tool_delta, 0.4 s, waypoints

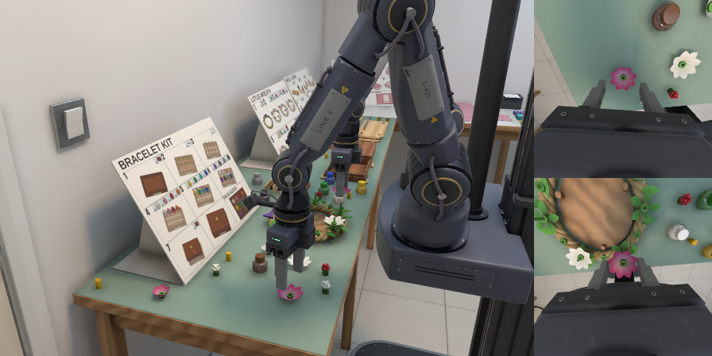R 199 446 1063, 0 100 0, 34 0 94, 49. L 43 491 726, -1 100 0, 52 0 85, 59. Base. Camera 549, 0 36 93, 100 1 0

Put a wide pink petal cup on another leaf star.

R499500520500500500498 L500501533500500501500 B500500500
